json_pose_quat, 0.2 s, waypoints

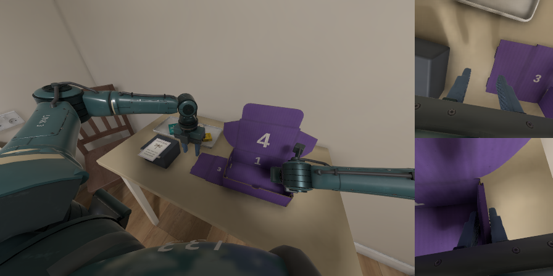R 506 -72 39, 64 -10 -76, 15 -95 26, 19. L 433 297 60, 0 -1 -100, 12 -99 1, 45. Base. Camera 104 41 471, 68 37 -64, 48 -88 0
{"right": {"position": [0.506, -0.072, 0.039], "rotation": [0.097, 0.932, 0.116, 0.330], "gripper": 0.019}, "left": {"position": [0.433, 0.297, 0.060], "rotation": [0.003, 0.998, 0.060, -0.001], "gripper": 0.045}, "base": [0.000, 0.000, 0.000]}

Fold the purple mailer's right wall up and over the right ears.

{"right": {"position": [0.507, -0.074, 0.029], "rotation": [0.098, 0.932, 0.106, 0.331], "gripper": 0.015}}
